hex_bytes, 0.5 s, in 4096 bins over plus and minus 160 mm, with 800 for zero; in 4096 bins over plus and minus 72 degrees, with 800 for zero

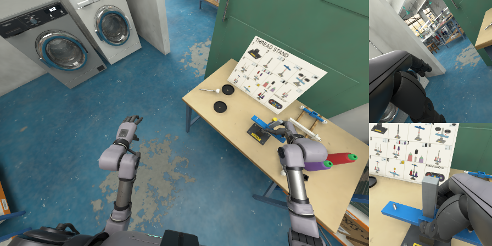R 464 623 243, -37 84 39, 72 -1 70, 24, tips 16 28 124, 22 67 125, 5 67 124, -12 43 55, -28 41 51. L -248 619 233, 1 90 43, -10 43 -90, 96, tips 15 12 123, 26 -105 124, 5 -106 125, -16 -106 122, -40 -102 103. Base. Head 9 67. Camera 738, 0 92 40, 100 0 0

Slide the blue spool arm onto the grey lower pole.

7B5801876800800800E6D800800800800800800800800800800800800800800800800800800800800800000800800800800800800800800800800800800800800800800800800800800
